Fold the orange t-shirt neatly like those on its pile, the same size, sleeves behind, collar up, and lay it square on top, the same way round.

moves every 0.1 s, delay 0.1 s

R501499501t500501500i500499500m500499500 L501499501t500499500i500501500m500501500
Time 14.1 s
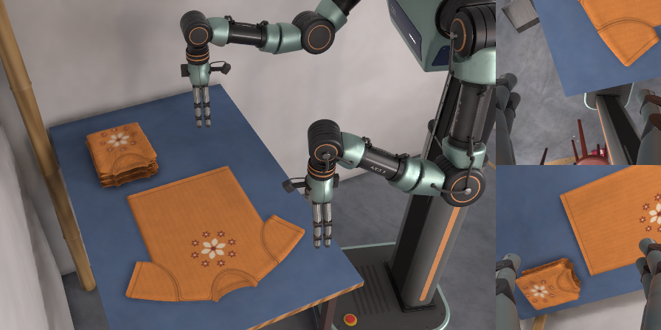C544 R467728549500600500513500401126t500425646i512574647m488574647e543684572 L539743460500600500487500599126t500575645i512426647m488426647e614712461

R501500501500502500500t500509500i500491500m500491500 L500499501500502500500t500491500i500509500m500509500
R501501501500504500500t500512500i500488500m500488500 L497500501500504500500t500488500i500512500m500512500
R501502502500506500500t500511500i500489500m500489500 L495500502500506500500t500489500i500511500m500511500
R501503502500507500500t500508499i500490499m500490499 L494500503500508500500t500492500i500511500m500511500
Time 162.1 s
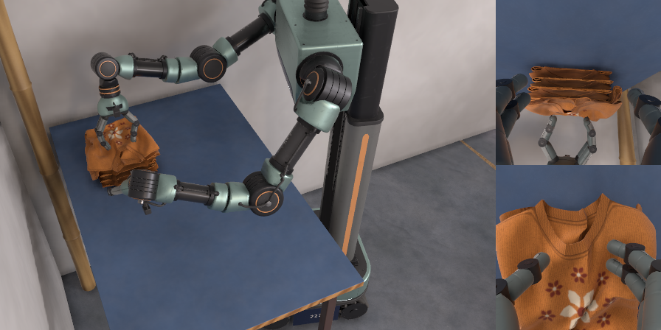C544 R402773564508596473410495457062t500459645i512539646m488539647e469734611 L417781524468567567410500457109t500564645i512437646m488438647e510765502

R501499501500500501500
hold
hold
R502502502
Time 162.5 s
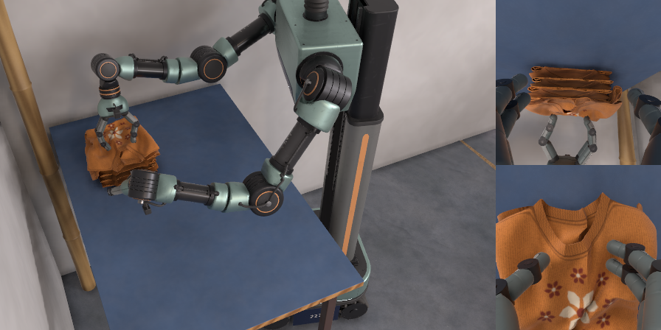C544 R402773563507596473410495457062t500459645i512539646m488539647e469734611 L417781524468567567409500457109t500564645i512437646m488438647e510765502

R502505502
R502508501
R501508501
R502508501
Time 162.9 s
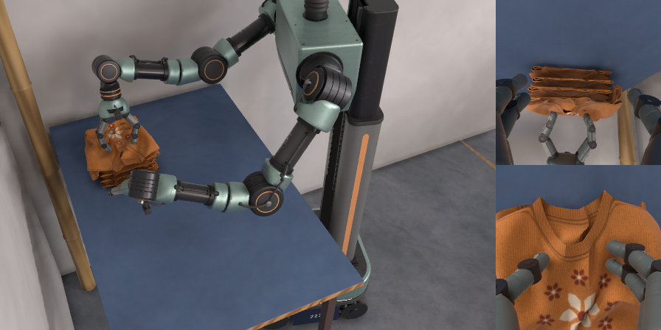C544 R402776564507596473410495457062t500459645i512539646m488539647e470735611 L417781524468567567410500457109t500564645i512437646m488438647e510765502

R502507502
hold
hold
R501499501
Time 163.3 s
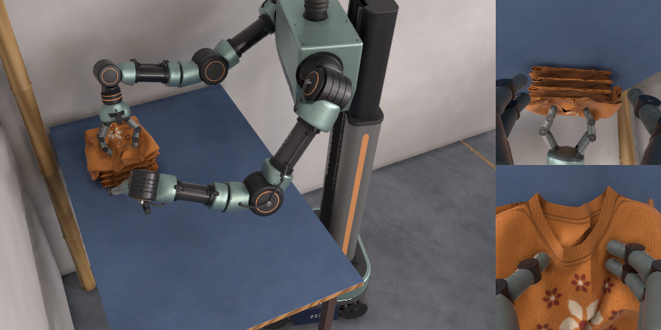C544 R402778564507596473410495457062t500459645i512539646m488539647e470736611 L417781524468567567410500457109t500564645i512437646m488438647e510765502

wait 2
R501500501
R501501501
R501502501
R501503501
R502503501
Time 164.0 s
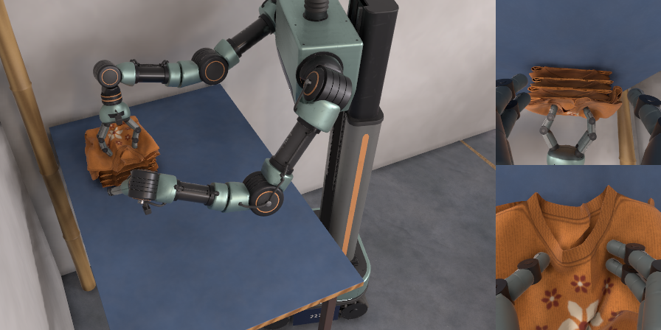C544 R402779564507596473410494457062t500459645i512539646m488539647e470736611 L417781524468567567410500457109t500564645i512437646m488438647e510765502

R502503501t500501500
hold
Rm500501499
hold
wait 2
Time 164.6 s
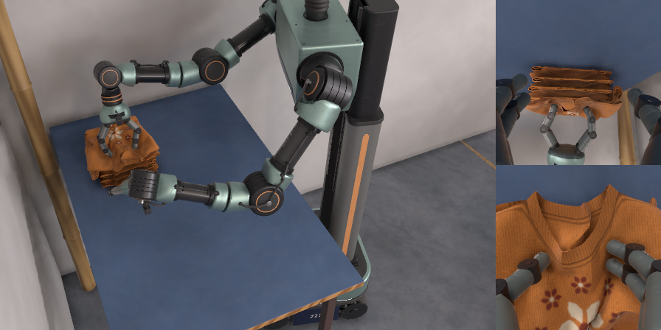C544 R402780564507596473410495457062t500460645i512539646m488539646e470736611 L417781524468567567410500457109t500564645i512437646m488438647e510765502

Rt500505500i500495500m500495500
hold
R501503501
Rt500505500i500495500m500495500
Ri500495500
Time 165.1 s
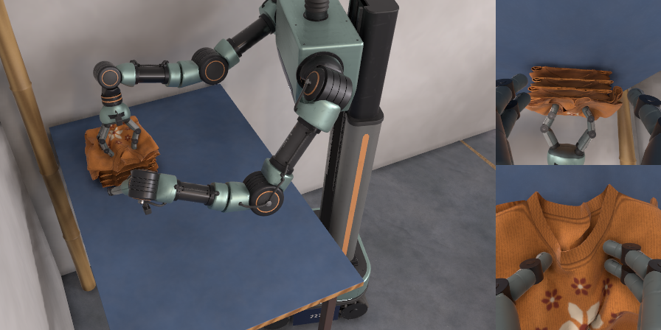C544 R402780564507596473410495457056t500462645i512534646m488537646e470736611 L417781524468567567410500457109t500564645i512437646m488438647e510765502

Rt500505500
Rt500505500i500495500m500495500
Ri500495500
Rt500505500
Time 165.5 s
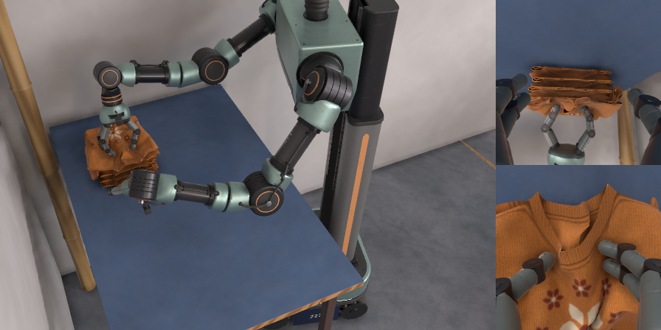C544 R402780564507596473410494457048t500466645i512528646m488535646e470736611 L417781524468567567410500457109t500564645i512437646m488438647e510765502

Rt500505500i500496500m500495500
Ri500496500
Rt500505500i500496500
Rt500505500i500496500m500501500
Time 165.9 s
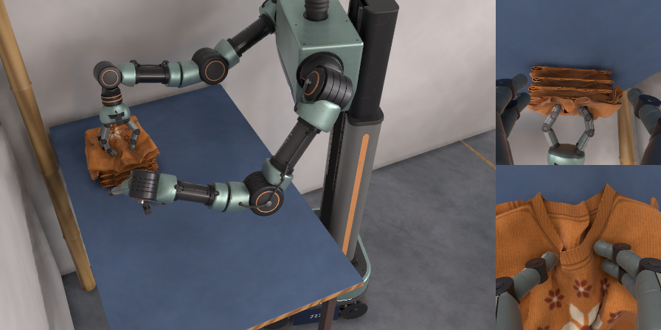C544 R402780564507596473410494457043t500469645i512524646m488534646e470736611 L417781524468567567410500457109t500564645i512437646m488438647e510765502

R502503501t500505500i500496500
Rt500505500i500496500
Rt500505500i500496500
Rt500505500i500496500
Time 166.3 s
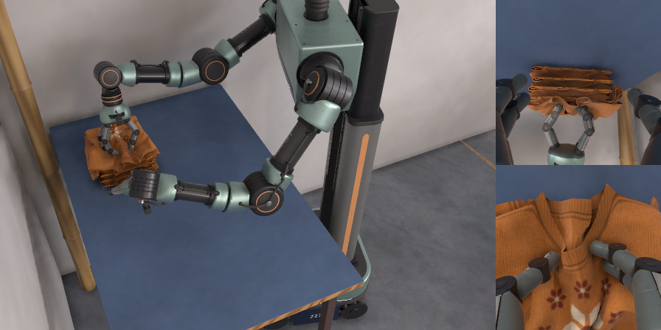C544 R402780564507596473410494457039t500472646i512520646m488535646e470736611 L417780524468567567409500457109t500564645i512437646m488438647e510765502

R501503501t500505500i500495500
Rt500506499i500495500
Ri500495500
Rt500506500i500495500
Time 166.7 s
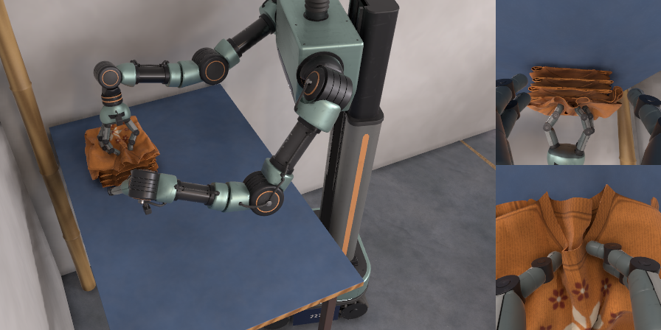C544 R402780564507596473410494457032t500476645i512515647m488535646e470736611 L417781524468567567410500457109t500564645i512437646m488438647e510765502

Ri500495500m500500501
Rt500505500i500495500
Rt500506500i500494500
Rt500506499i500494499
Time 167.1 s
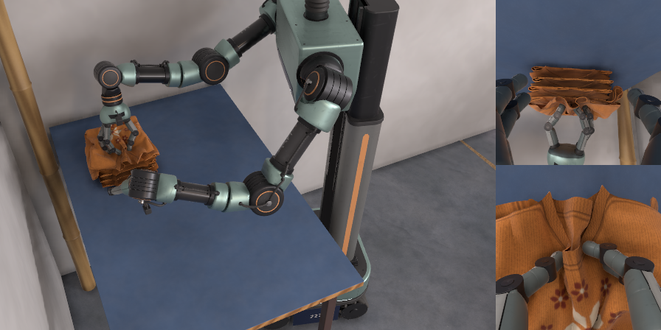C544 R402780564507596473410494457026t500480646i512511648m488535647e470736611 L417780524468567567410500457109t500564645i512437646m488438647e510765502

Rt500506499i500493499
Rt500507499i500493499
Ri500493499m500501500
Rt500501500i500492499
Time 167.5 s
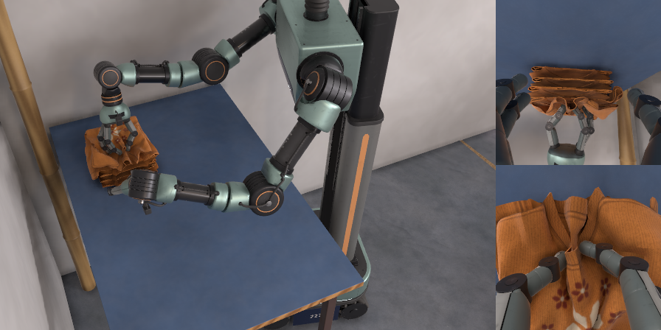C544 R402780564506596473410494457021t500484646i512508648m488534646e470736611 L417781524468567567410500457109t500564645i512437646m488438647e510765502

Rt500502499i500496498m500499500
Rt500513495i500488494m500490499
Rt500524488i500480489m500481496
Rt500530483i500475485m500476493
Ri500475486m500480494
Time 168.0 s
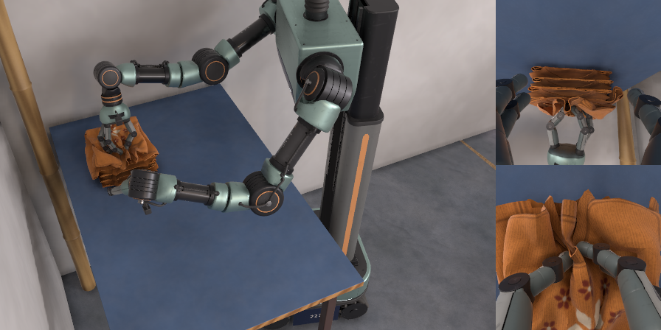C544 R402780563506596473410494457009t500490643i512506647m488525645e470736611 L417781524468567567410500457109t500564645i512437646m488438647e510765502

Rt500524486i500474486
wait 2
R502503502i500473486
hold
Rm500490497
Ri500472485
Rm500489497
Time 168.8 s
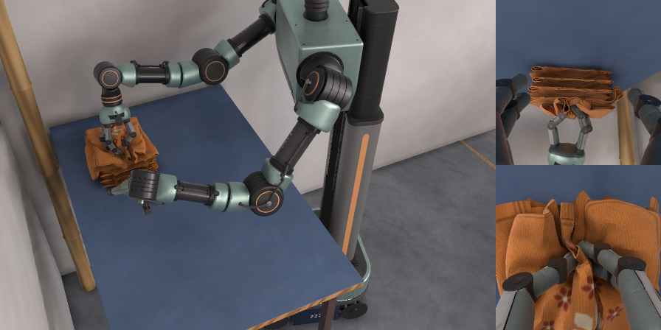C544 R402780563506596473410494457003t500493642i512507647m488518643e470736612 L417781524468567567410500457109t500564645i512437646m488438647e510765502

Rt500523487
R503503502
hold
Rt500523486i500471485
hold
hold
Rt500524486m500488496
hold
hold
Ri500470484
Rt500524485
R502503502m500487496
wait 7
R502501502500500498500
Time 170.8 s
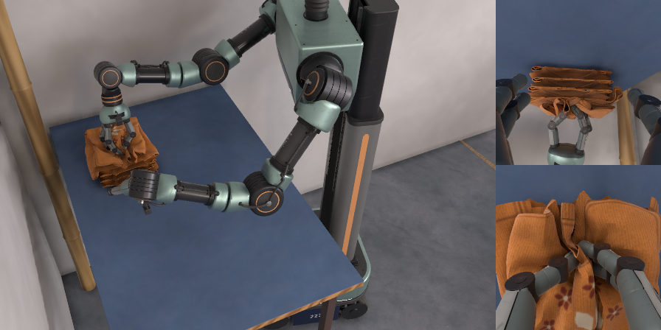C544 R402780564506596472410494457002t500494643i512507648m488518644e470737612 L417781524468567567410500457109t500564645i512437646m488438647e510765502

R502499502499500498500
R502496502498500497500
R502494502498500497500
R501492503497500497500t500524485
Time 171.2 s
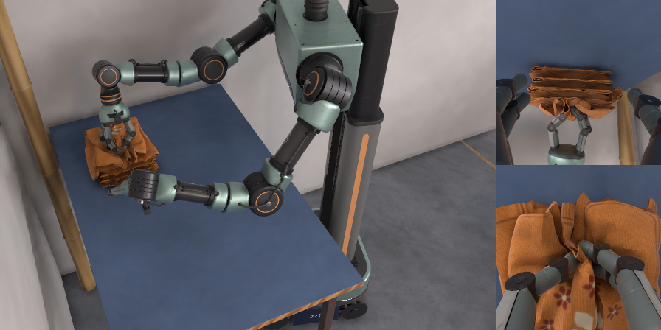C544 R402779564510595470410496457001t500494643i512507649m488517644e469735612 L417781524468567567409500457109t500564645i512437646m488438647e510765502

R501490503497501498500
R500489503496501497500t500524485
R500489503495500497500
R500489504495499496500i500469483
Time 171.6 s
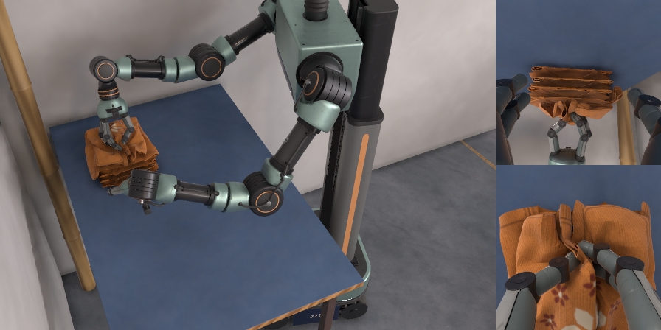C544 R401775564513593465409497458000t500495643i512507649m488517644e467733615 L417781524468567567409500457109t500564645i512437646m488438647e510765502

R500489504495500496500
R500489504494500496500
R500490504494500496500m500488496
R500490505494500496500
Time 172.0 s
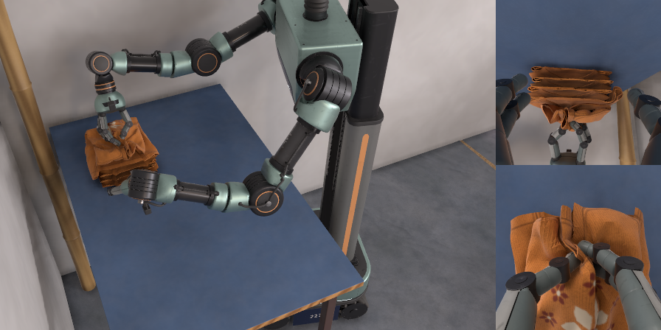C544 R401770565519588457409500458000t500495643i512507649m488516644e464731618 L417781524468567567410500457109t500564645i512437646m488438647e510765502

R500491505493500496500t500524485
R500492505493500496500m500488495
R499491505494500497500
R500492504495499497500
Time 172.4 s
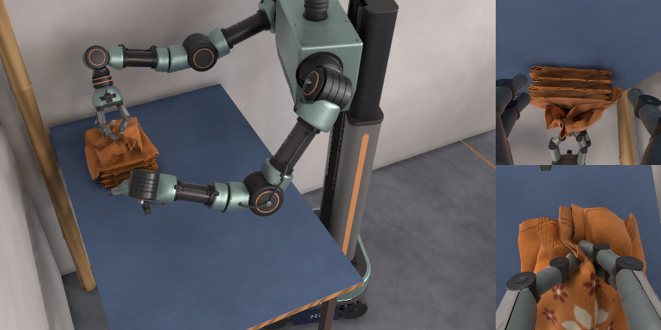C544 R400767567524583450409501458000t500495643i512507649m488516644e462729621 L417781524468567567410500457109t500564645i512437646m488438647e510765502

R501494504496499498500
R501497503497500499500
R502498502
hold
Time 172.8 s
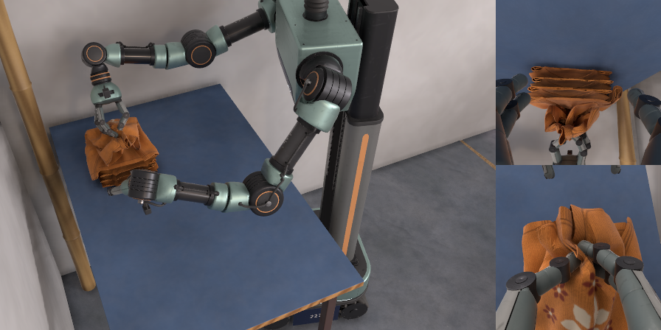C544 R400766567526581447409501458000t500495643i512507649m488516644e461728623 L417781524468567567410500457109t500564645i512437646m488438647e510765501

hold
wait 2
R501498502 L497497501t500497500i500502500m500501500
R501497503 L493496500t500488500i500510500m500509500
R501495504499500499500 L490495500499501500500t500487500i500512500m500511500
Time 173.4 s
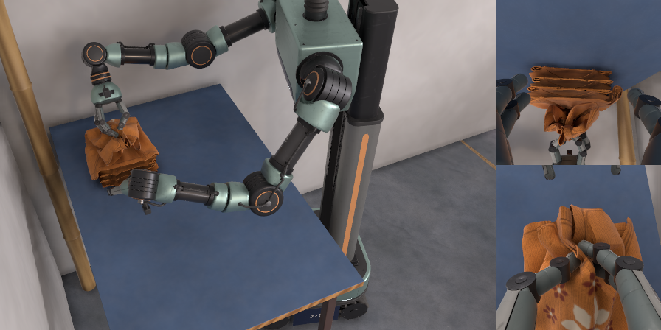C544 R400766567526581447409501458000t500495643i512507649m488516644e461727623 L416780524468567567410500457107t500563645i512438646m488438647e508764502

R501495504 L489495501i500512500m500511500
R501495504499500500500 L488493501499501500500t500495500i500512500m500511500
R501495505499500500500 L488494501t500497500i500512500m500511500
R501495505498500500500 L486493502499501500500t500496500i500512500m500511500
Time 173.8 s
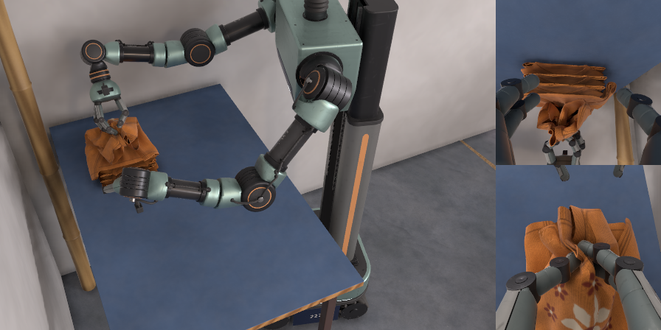C544 R400764568526580446409501458000t500495643i512507649m488516644e460727624 L411778524470568567409500459081t500551645i512453646m488452647e502760503

R501494505 L486493503t500493500i500512500m500511500
R501495505499500499500 L485493504499501500500t500491500i500512500m500512500
R501494505499500499500 L486494504499501500500t500491500i500512500m500512500
R501494505498500500500 L485494505499501500500t500491500i500511500m500512500
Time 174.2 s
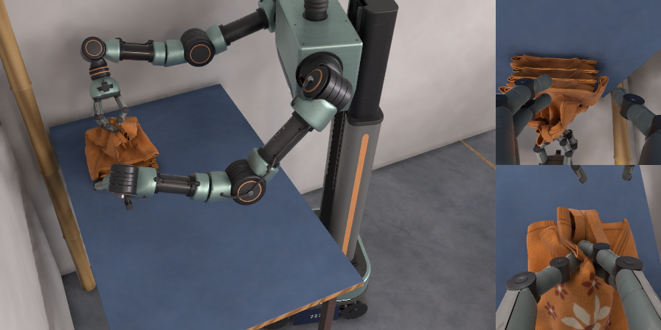C544 R399762570527579444409501458000t500495643i512507649m488516644e460727625 L404776525471568567408500460060t500543645i512467647m488465647e495755506

R501494504498500500500 L486495505500501500500t500488500i500505500m500506500
R501495505 L486495506499501500500t500488500i500505500m500506500
R501494505499500499500 L487496506499501500500t500488500m500504500
R501495505 L487497507499501500500t500494499i500507499m500508499
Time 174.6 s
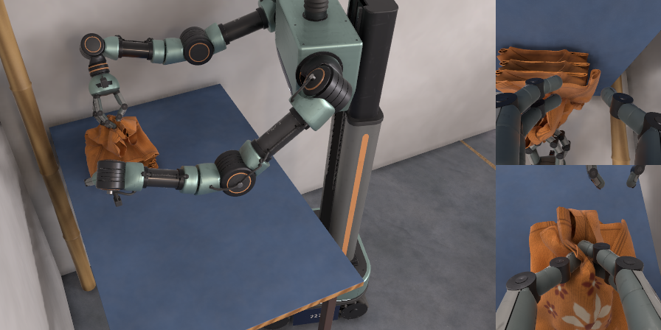C544 R399761572527577443409500458000t500495643i512507649m488516644e459727627 L398775527472569567408500462038t500530645i512476647m488475647e489749508

R501495505499500500500 L487498507t500498500i500501500m500502500
R502496505499499500500 L488498509499501500500t500494499i500504499m500505499
R502496505 L489498510t500498500i500498500m500498500
R501495504499500499500 L489498511
